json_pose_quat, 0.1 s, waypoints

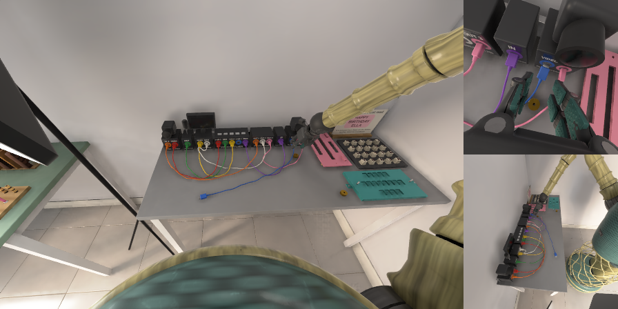R 769 -394 76, 47 0 -88, 0 -100 0, 40. Base. Camera 131 -3 645, 71 -3 -71, -5 -100 0
{"arm": {"position": [0.769, -0.394, 0.076], "rotation": [0.000, -0.971, -0.001, -0.240], "gripper": 0.040}, "base": [0.000, 0.000, 0.000]}

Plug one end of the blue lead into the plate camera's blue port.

{"arm": {"position": [0.762, -0.395, 0.073], "rotation": [0.003, -0.960, 0.000, -0.278]}}
